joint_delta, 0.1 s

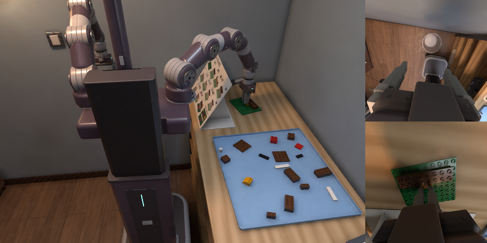R joints 50 66 15 62 1 37 22, 382 -568 36, 0 1 -100, -96 -29 0, 13. L joints 5 34 12 97 0 37 -5, 477 226 196, 0 0 -100, 0 -100 0, 94. Torso joints 798. Base. Camera -872 -178 886, 79 -1 -62, -4 -100 -4

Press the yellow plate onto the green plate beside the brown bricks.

R500517500488500495500500 L500500500500500500501500 B500500500
